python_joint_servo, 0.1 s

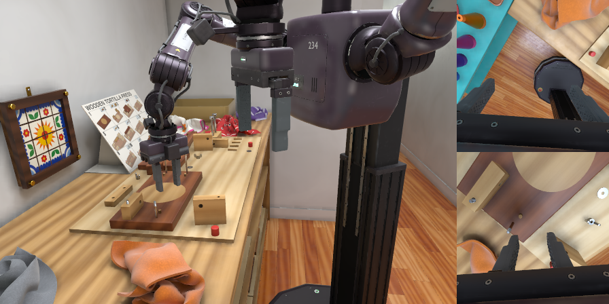R joints 111 9 -124 86 -61 22 56, 513 -34 943, 1 -1 -100, -93 -36 0, 40. L joints -13 135 28 115 -76 42 137, 413 308 1150, 0 0 -100, 0 -100 0, 110. Torso joints 744. Base. Camera 614 734 1279, -31 -89 -32, -94 34 -4
right.servo_j([1.940, 0.151, -2.161, 1.504, -1.064, 0.387, 0.981])
right.gripper.move(0.040)
left.servo_j([-0.229, 2.354, 0.484, 2.002, -1.326, 0.738, 2.386])
left.gripper.move(0.110)
torso.move(0.744)
base.move(0.000, 0.000, 0.000)

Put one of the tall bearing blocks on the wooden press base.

right.servo_j([1.975, 0.136, -2.157, 1.619, -1.025, 0.371, 0.791])
